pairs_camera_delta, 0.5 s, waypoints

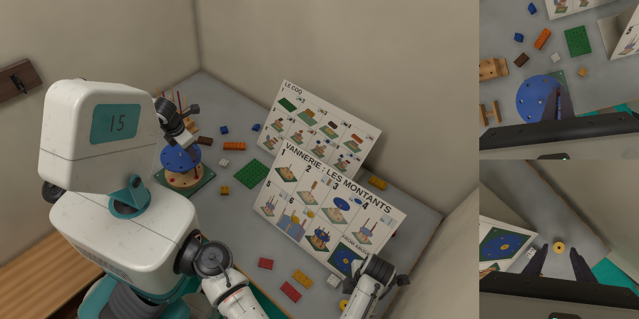R 317 420 931, 0 64 77, -14 76 -63, 56. L -165 -16 1135, 21 48 85, 64 59 -49, 6. Base. Camera 1812, 0 -64 -77

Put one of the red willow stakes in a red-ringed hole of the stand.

R: position x=+0 y=+0 z=+0 | L: position x=+0 y=+10 z=+12 grip=+18 | base forward=+0 left=+0 turn_left=+0.0
